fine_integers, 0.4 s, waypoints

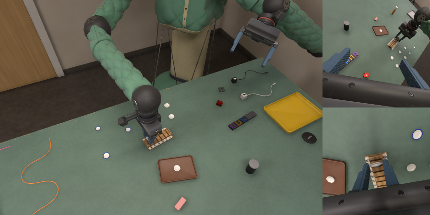R 913 202 47, 1 -1 -100, -53 -85 0, 29. L 579 442 266, 81 -14 -57, -1 -98 22, 110. Camera 1319 444 766, -59 -28 -76, -42 91 0
91277,20224,4677,30134,-8669,191,2899,57873,44198,26584,26159,1271,13365,11000

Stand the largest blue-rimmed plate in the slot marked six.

91083,20297,4237,29668,-8642,2496,2684,57885,44148,26618,26158,1263,13382,11000
